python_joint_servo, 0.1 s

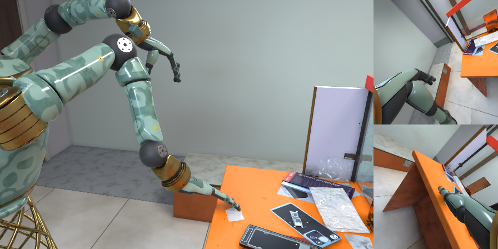R joints 117 -16 -24 124 -15 40 46, 389 -257 651, 1 -1 -100, 94 -35 2, 25, tips 47 87 63, 22 121 81, 4 128 87. L joints 131 -2 81 72 97 82 -106, 422 -55 927, 0 0 -100, -100 0 0, 81, tips 13 10 103, 18 -89 104, 3 -89 105. Torso joints 492. Camera 36 -700 1070, 55 77 -33, 81 -59 -1
right.servo_j([2.047, -0.283, -0.421, 2.166, -0.258, 0.696, 0.811])
right.gripper.move(0.025)
right.move_thumb(0.047, 0.087, 0.063)
right.move_index(0.022, 0.121, 0.081)
right.move_middle(0.004, 0.128, 0.087)
left.servo_j([2.291, -0.042, 1.406, 1.263, 1.692, 1.433, -1.851])
left.gripper.move(0.081)
left.move_thumb(0.013, 0.010, 0.103)
left.move_index(0.018, -0.089, 0.104)
left.move_middle(0.003, -0.089, 0.105)
torso.move(0.492)

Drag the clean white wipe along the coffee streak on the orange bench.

right.servo_j([2.052, -0.279, -0.406, 2.135, -0.278, 0.653, 0.819])
right.gripper.move(0.023)
right.move_thumb(0.047, 0.088, 0.063)
right.move_index(0.022, 0.122, 0.080)
right.move_middle(0.008, 0.124, 0.090)
left.servo_j([2.290, -0.043, 1.406, 1.260, 1.692, 1.433, -1.854])
